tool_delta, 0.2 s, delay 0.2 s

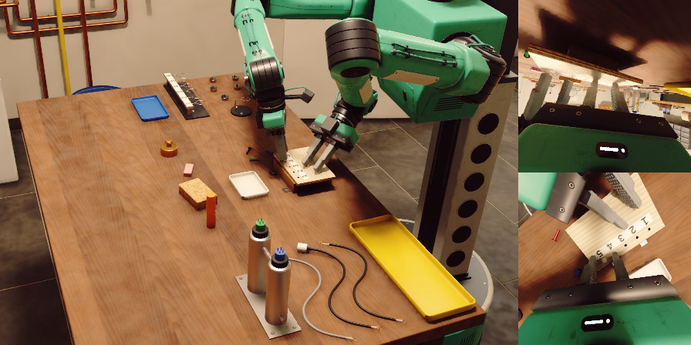R 90 857 1459, 25 97 -5, -7 -3 -100, 30. L 160 860 1407, -56 58 -59, 73 -1 -69, 26. Camera 1713, 2 53 85, 100 -4 0

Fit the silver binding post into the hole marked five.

R501499464 L492500493500503501500
